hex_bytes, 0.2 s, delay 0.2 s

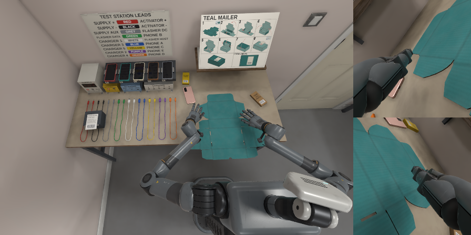R 459 1055 404, 8 99 13, -48 -8 87, 28, tips 58 103 74, 33 143 96, 6 153 101, -22 144 97. L 82 1068 459, -7 97 22, -41 17 -89, 27, tips 58 -103 74, 33 -139 101, 6 -153 102, -22 -144 97. Base. Camera 1940, -3 91 41, 100 3 0

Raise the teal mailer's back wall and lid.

9217808277468A56C0B488008008008008008008008008008008008007617E88989048ED8D4B6B800800800800800800800800800800800800800800800
